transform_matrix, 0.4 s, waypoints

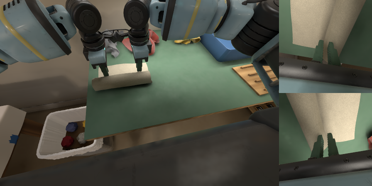R 549 -84 61, 0 0 -100, 100 -2 0, 12. L 551 62 62, 0 0 -100, -100 1 0, 12. Base. Head -12 58. Camera 212 -14 393, 52 -11 -85, -21 -98 0
right matrix: 0.019 1.000 -0.005 0.549 1.000 -0.019 0.001 -0.084 0.001 -0.005 -1.000 0.061; gripper: 0.012
left matrix: -0.005 -1.000 -0.002 0.551 -1.000 0.005 0.003 0.062 -0.003 0.002 -1.000 0.062; gripper: 0.012
base: 0.000 0.000 0.000
head: -0.210 1.011

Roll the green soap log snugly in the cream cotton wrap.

right matrix: 0.019 1.000 -0.002 0.556 1.000 -0.019 0.001 -0.084 0.001 -0.002 -1.000 0.059
left matrix: -0.007 -1.000 0.002 0.559 -1.000 0.007 0.003 0.061 -0.003 -0.002 -1.000 0.061
head: -0.209 1.010
